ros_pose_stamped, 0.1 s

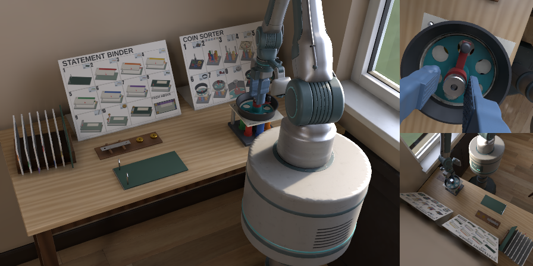R 439 -86 155, 0 1 -100, -100 -3 0, 36. Base. Camera -826 689 1076, 74 -32 -59, -37 -93 3
pose: {position: {x: 0.4392, y: -0.0865, z: 0.1546}, orientation: {x: -0.716, y: 0.698, z: 0.004, w: 0.006}}
gripper: {position: 0.0362}
base: {forward: 0.0000, left: 0.0000, turn_left: 0.000}

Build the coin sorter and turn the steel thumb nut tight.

pose: {position: {x: 0.4414, y: -0.0890, z: 0.1543}, orientation: {x: -0.775, y: 0.633, z: 0.002, w: 0.002}}
gripper: {position: 0.0185}
base: {forward: 0.0001, left: -0.0001, turn_left: 0.000}
